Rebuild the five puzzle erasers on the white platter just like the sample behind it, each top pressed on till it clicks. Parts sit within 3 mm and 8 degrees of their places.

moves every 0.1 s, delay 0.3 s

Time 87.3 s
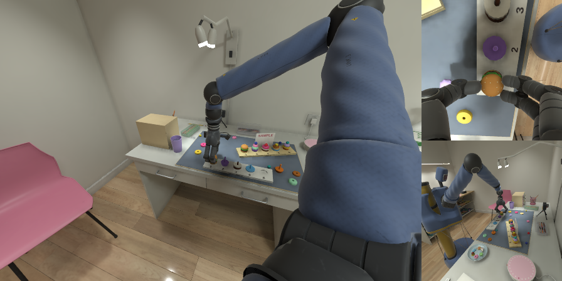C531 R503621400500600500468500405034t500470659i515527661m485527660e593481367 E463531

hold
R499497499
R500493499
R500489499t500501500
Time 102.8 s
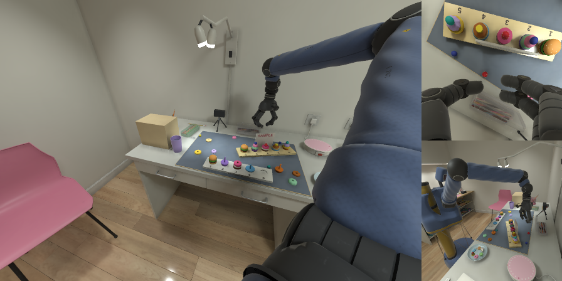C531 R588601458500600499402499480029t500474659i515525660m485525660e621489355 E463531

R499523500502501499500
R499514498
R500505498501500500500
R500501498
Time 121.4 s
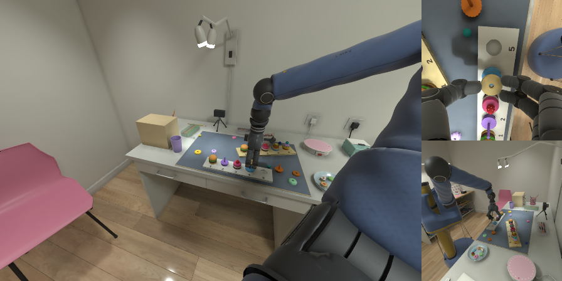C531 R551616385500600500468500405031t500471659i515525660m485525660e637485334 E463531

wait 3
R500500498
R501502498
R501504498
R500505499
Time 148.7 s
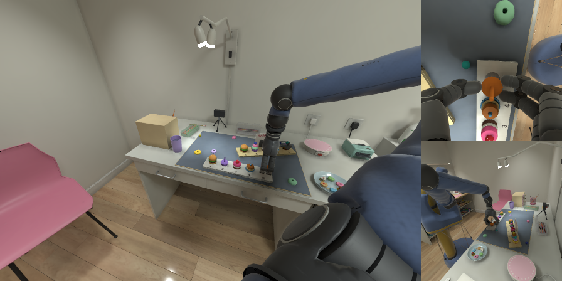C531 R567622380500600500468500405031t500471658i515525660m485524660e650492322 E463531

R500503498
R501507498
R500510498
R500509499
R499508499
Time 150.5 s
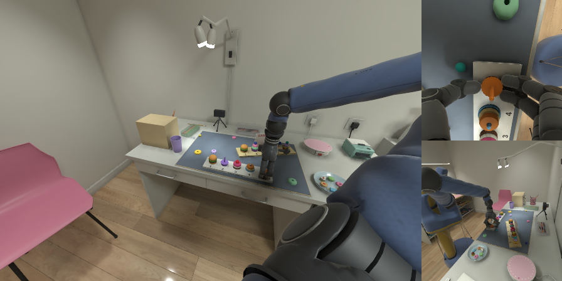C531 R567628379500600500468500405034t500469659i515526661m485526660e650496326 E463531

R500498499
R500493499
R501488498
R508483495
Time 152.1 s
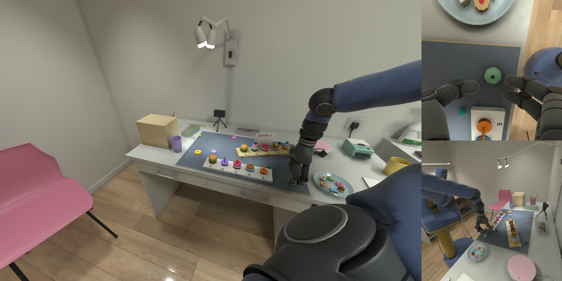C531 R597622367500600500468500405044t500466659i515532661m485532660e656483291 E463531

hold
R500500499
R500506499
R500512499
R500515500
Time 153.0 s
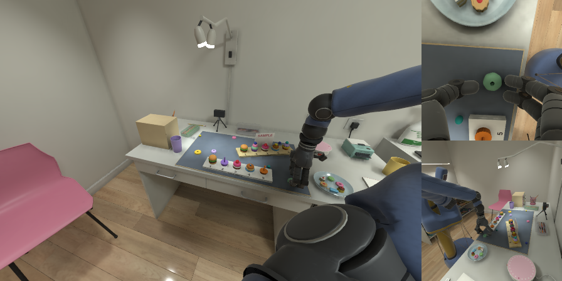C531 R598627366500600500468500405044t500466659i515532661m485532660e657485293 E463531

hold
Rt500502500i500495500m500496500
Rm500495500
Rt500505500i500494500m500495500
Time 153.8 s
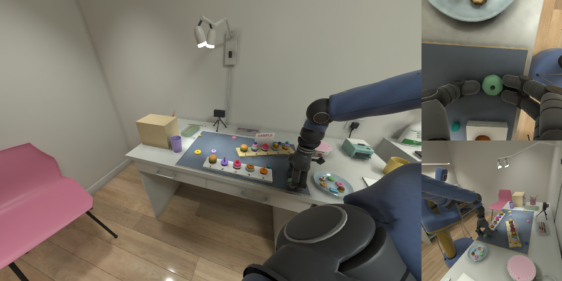C531 R598631367500600500468500405037t500468659i515527661m485528660e657486296 E463531

Rm500499500
Rt500501499i500498499m500499499
Rt500503499
Ri500497499m500499499
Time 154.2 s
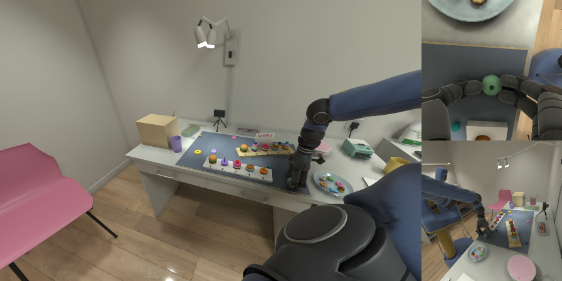C531 R598631367500600500468500405030t500471659i515523661m485523660e658486296 E463531

R500495499
R499489499
R498480500
R495472501
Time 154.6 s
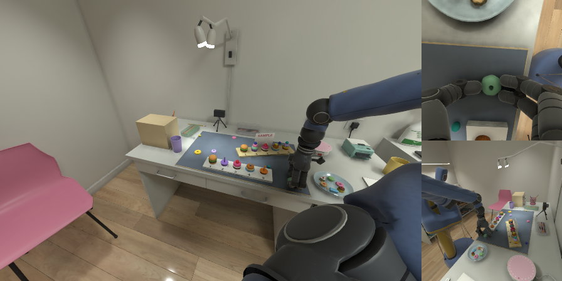C531 R598631367500600500468500405029t500471659i515523660m485523660e658486295 E463531

R485466505
R474464509
R462470513t500503499i500497499m500498499
R454480516i500496499
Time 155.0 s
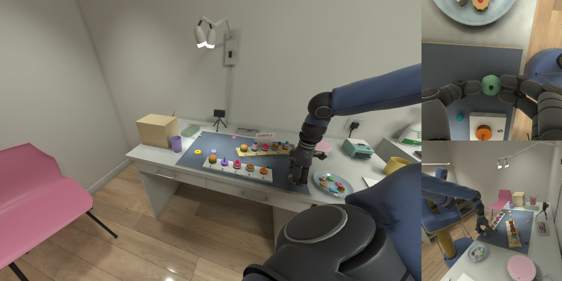C531 R597624367500600500468500405029t500471659i515523660m485523660e656483292 E463531

R449489518
R449494519m500498500e486509551
R450496518e483509550
R452497517e482509547
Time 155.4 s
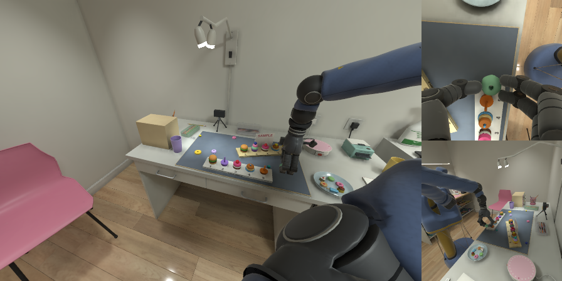C531 R583612372500600500468500405029t500471659i515523660m485523660e652481300 E463531

R455497515e484513543
R460497513e487517540
R463497512e485513535
R464497512e479503531
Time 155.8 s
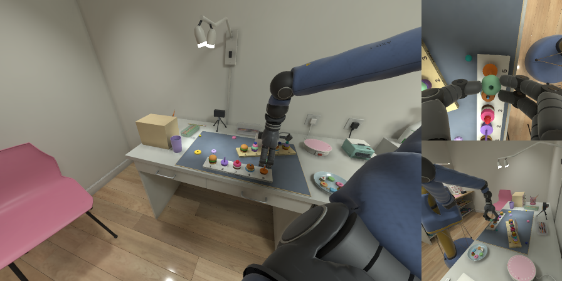C531 R562610380501600500468500405029t500471659i515522660m485523660e644483321 E463531

R464497512
R463496513e469487524
R461497514e462481522
R460498514e461484522
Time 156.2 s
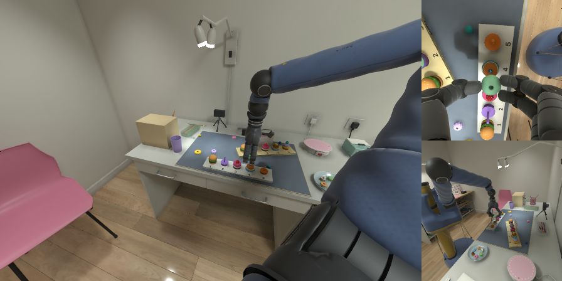C531 R545610386501600499468500405029t500471659i515522660m485523660e635486337 E463531

R463501513
R470503511
R480504507
R488505503
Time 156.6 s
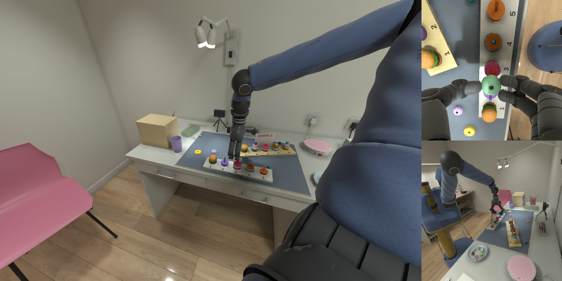C531 R529609392501600500468500405029t500471659i515522660m485523660e618477347 E463531

hold
hold
R500498499
hold
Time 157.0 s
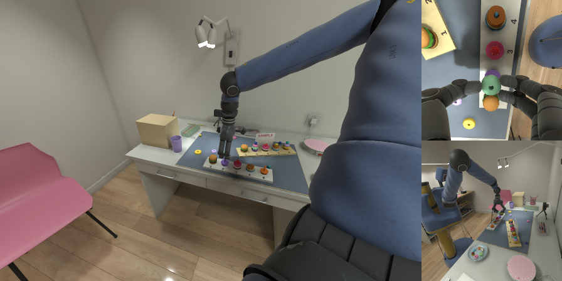C531 R520612395501600500468500405029t500471659i515522660m485523660e609476353 E463531

hold
R499501497
R497503496
R497505497
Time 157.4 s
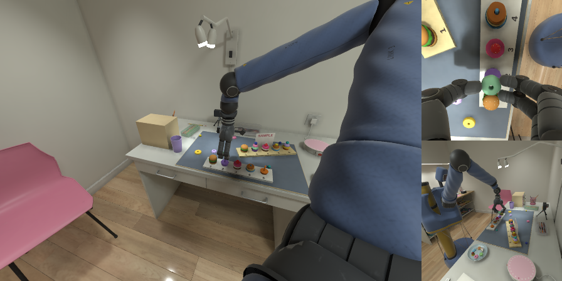C531 R519612396500600500468500405029t500471659i515522660m485523660e609476354 E463531

R499506498
R500508499
R500510499
R500512499
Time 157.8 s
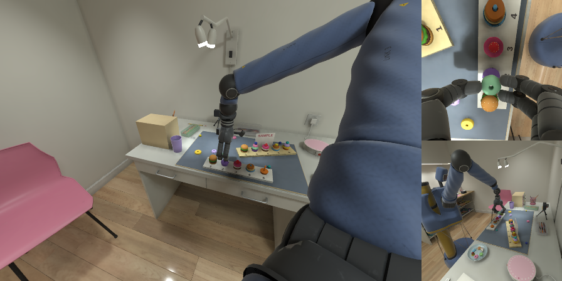C531 R518614395500600500468500405029t500471659i515522660m485523660e608477355 E463531

R500512499
R500512499
R500511498
R500507498
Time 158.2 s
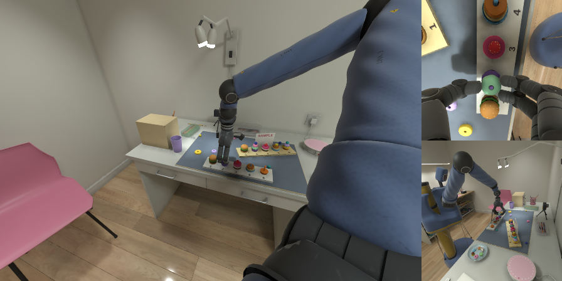C531 R518619395500600500468500405029t500471659i515522660m485523660e607479357 E463531

hold
hold
Rt500502499
Rt500501500i500499499m500499500
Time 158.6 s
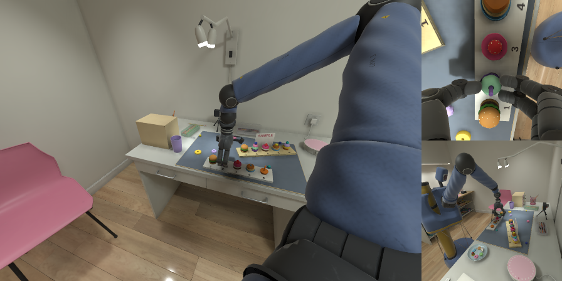C531 R518624395500600500468500405029t500471659i515523661m485523660e607481359 E463531

Rt500499500i500501500m500501500
Rt500498500i500502500m500502500
Rt500496500i500504500m500504500
Rt500495500i500505500m500505500
Rt500498500i500506500m500506500
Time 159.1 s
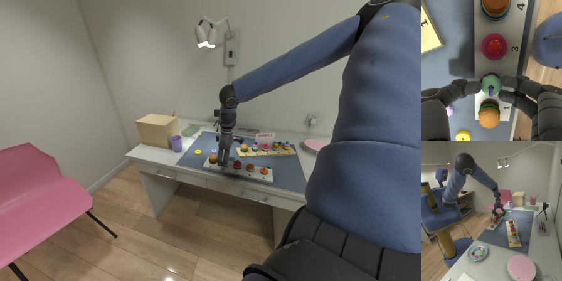C531 R518624395500600500468500405030t500470659i515523660m485523661e607481359 E463531

Rt500501500m500504500
R499498499
R499493499
R500486500t500506500i500496500m500496500
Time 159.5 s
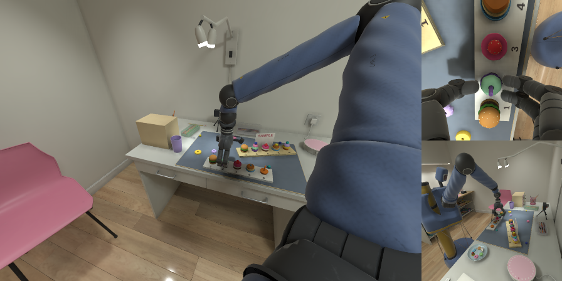C531 R518624395500600500468500405039t500467659i515528661m485529661e607481359 E463531

R498476504t500504499i500498499m500498499
R495470510t500503500i500497500m500497500
R488472524t500500499i500499499m500499499
R482480539t500501499i500498499m500498499
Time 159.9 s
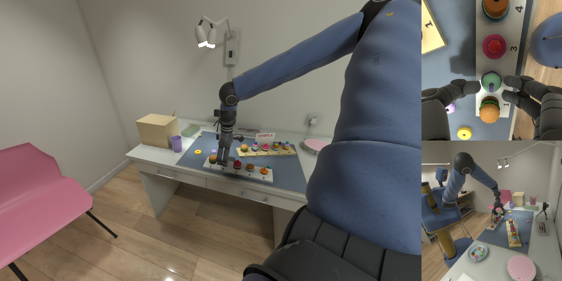C531 R518620395500600500468500405035t500471659i515528661m485528661e607480358 E463531

R478491548t500498500i500499500m500499500
R477499550t500501500i500498500m500498500
R477503550t500501501
R477504550t500501500
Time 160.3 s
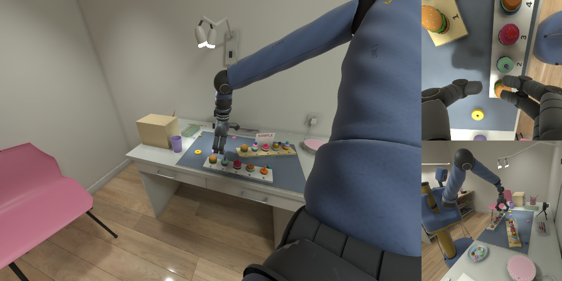C531 R513610408500600500468500405031t500473658i515527660m485526660e601475358 E463531

R478505550t500501500e469520528
R478506550t500501500e471525529
R478507550e469526528
R477505550502500500500e467527526
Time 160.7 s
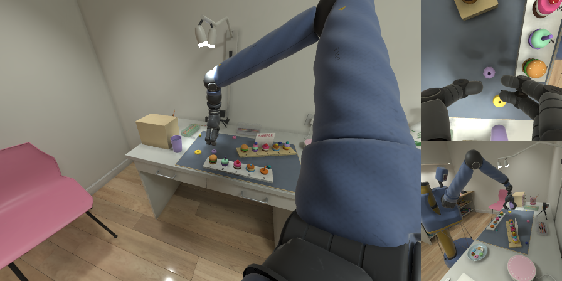C531 R503612429500600499469499405030t500473658i515525660m485525660e584475366 E463531

R478505550e463525524
R478506550
R478507550
R478508549
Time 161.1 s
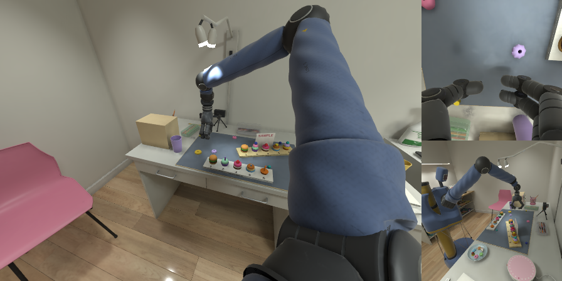C531 R493615451500600499469499405029t500474658i515525660m485525660e570484377 E463531

R481508543
R486509534
R491508522
R496507511e489519509
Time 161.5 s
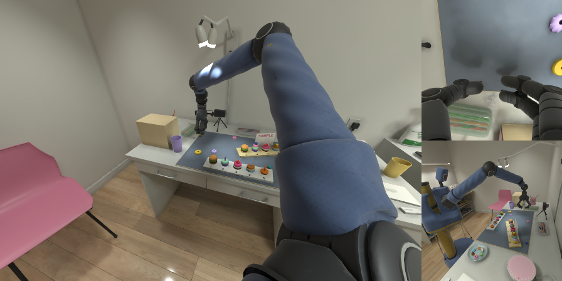C531 R484619472500600499469499405029t500474658i515525660m485525660e550492384 E463531

R499504504
hold
R499498499
hold
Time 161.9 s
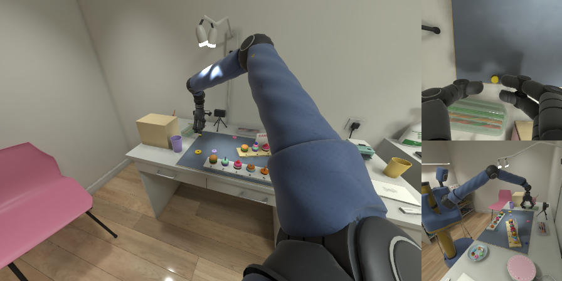C531 R481623480500600500469500405029t500474658i515525660m485525660e539499388 E463531

hold
hold
R501502498
R500507498
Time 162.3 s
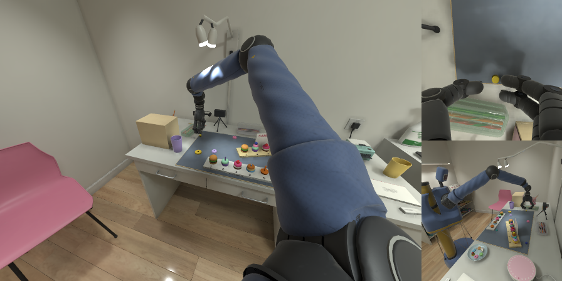C531 R480623481500600500469500405029t500474658i515525660m485525660e540500388 E463531

R500513498
R500515498
R501513498
R501510499
R500506499
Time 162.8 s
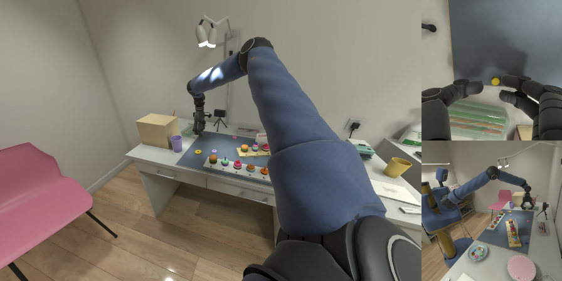C531 R480627480500600500469500405029t500474658i515525660m485525660e540502389 E463531

R500503499
hold
Rt500504500i500496500m500496500
hold
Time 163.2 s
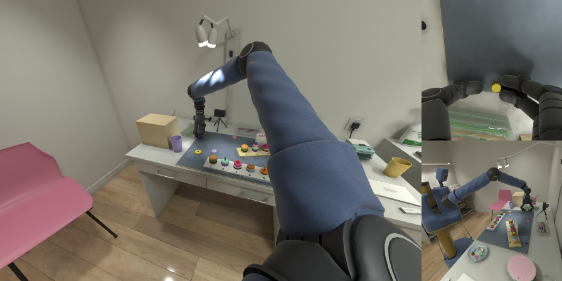C531 R481632480500600500469500405029t500474658i515525660m485525660e540504390 E463531

Rt500504500i500496500m500496500
Rt500503500i500496500m500496500
Rt500503500i500496500m500496500
Ri500496500m500496500
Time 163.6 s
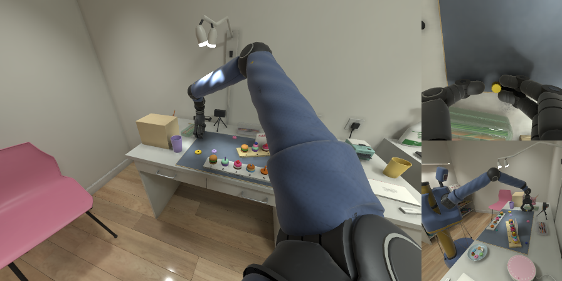C531 R481632481500600500469500405023t500477658i515522660m485522660e540504390 E463531

Rt500503500i500496500m500496500
Rt500503500i500496500m500496500
Rt500504501i500496501m500496501
Rt500504500i500496500m500496500
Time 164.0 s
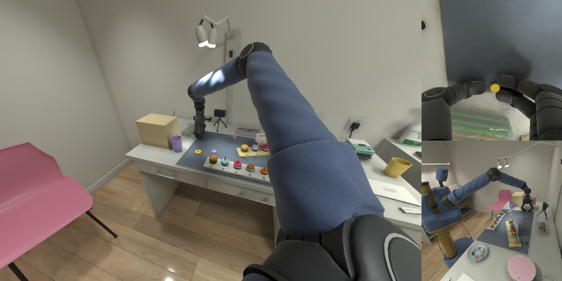C531 R481632481500600500469500405016t500479658i515518659m485518660e540504390 E463531

Rt500504500i500496500m500495500
Rt500499500i500495500m500495500
Rt500500499i500499500m500500499
Rm500501499
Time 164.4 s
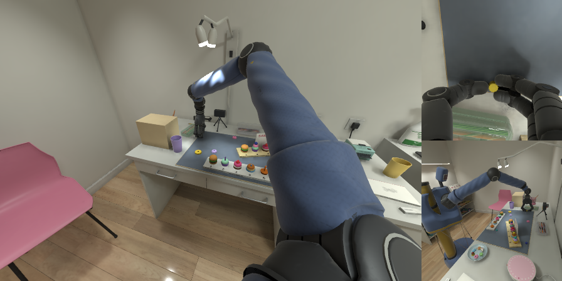C531 R481632481500600500469500405008t500483659i515514660m485514660e540504390 E463531

R500499499
R500495498t500502500m500500501
R500490498m500499500
R502480495
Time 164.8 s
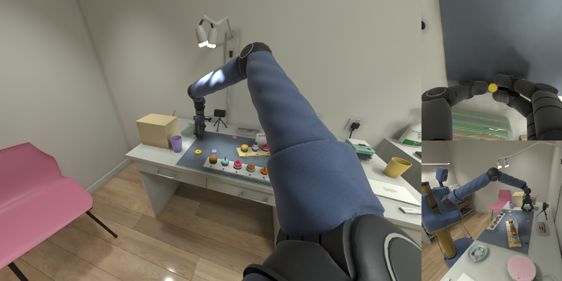C531 R481632481500600500469500405008t500482658i515513660m485513659e540504390 E463531

R505473491
R513470481
R521471471
R527477463
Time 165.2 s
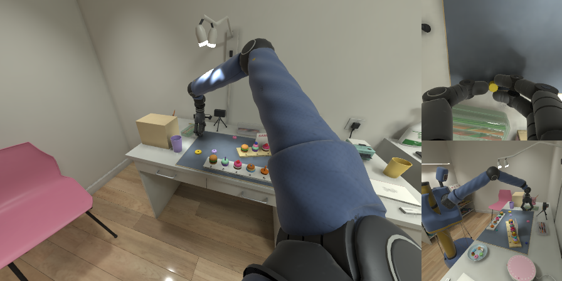C531 R481627479500600500469500405007t500483659i515513660m485513660e541502389 E463531

R530484458e547487488
R531490456
R531493456
R532494455
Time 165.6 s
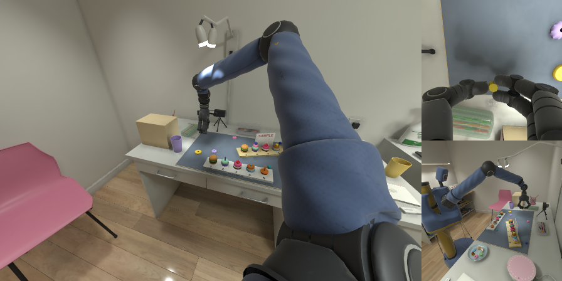C531 R490617467500600501469501405007t500483659i515513660m485513660e555492384 E463531

R532495455
R532495455
R532495455
R532495455e547507483
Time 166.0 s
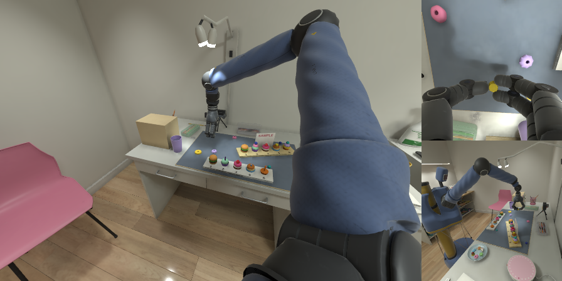C531 R504615449500600501469501405007t500483659i515513660m485513660e577487377 E463531

R532496456
R532496456
R532495456
R531495456
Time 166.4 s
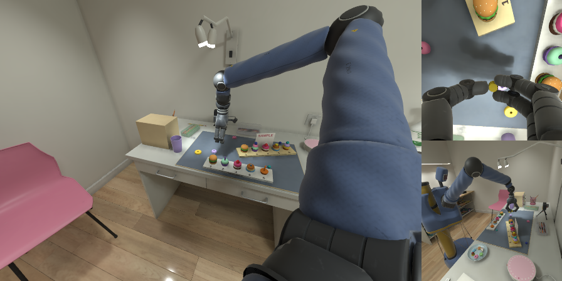C531 R517613431499600501468501405007t500483659i515513660m485513660e598487368 E463531

R530496457i500498499m500499500
R528497460
R526497464e536523482
R525498467
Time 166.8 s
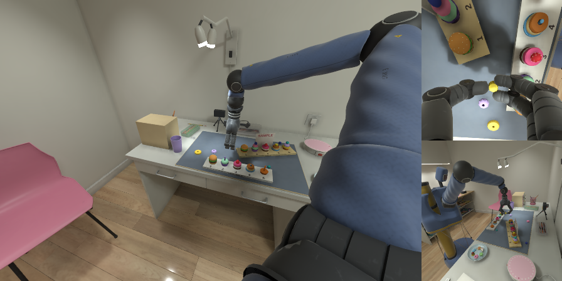C531 R530612413499600501468501405007t500483659i515513660m485513660e618492359 E463531

R523501469
R521502471e522508481
R519503472e513488477
R517506474e506473474
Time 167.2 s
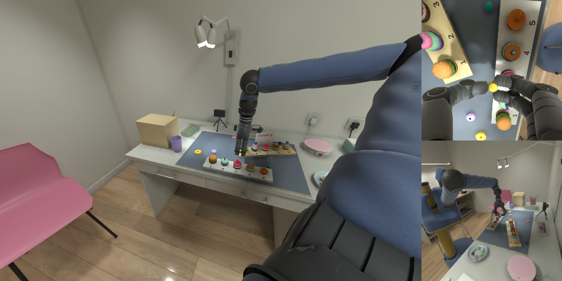C531 R541611398499600501468501405007t500483659i515513660m485513660e635501350 E463531

R514510479e502472477
R509510487e499481486
R505507494e498490494
Re500497498
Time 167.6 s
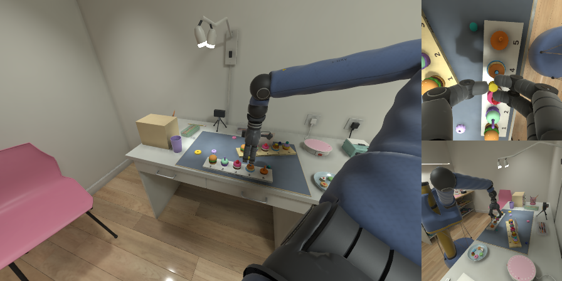C531 R549614387500600501468501405007t500483659i515513660m485513660e641498340 E463531

R500500498
hold
hold
R500500499
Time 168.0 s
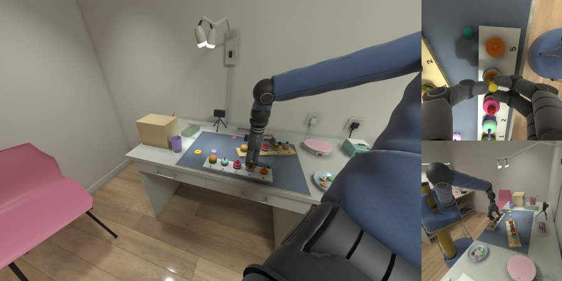C531 R551617385500600500468500405007t500483659i515513660m485513660e640492336 E463531

R501502500
R501504500
R500505499
R499505498
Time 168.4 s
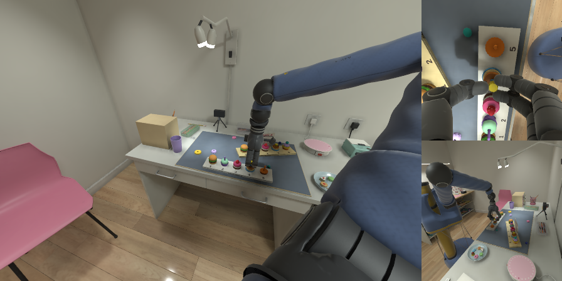C531 R551618385500600500468500405007t500483659i515513660m485513660e640492336 E463531

R499504499
R500502499t500501500i500499500
Rt500499500i500501500m500501500
Rt500497500i500502500m500503500
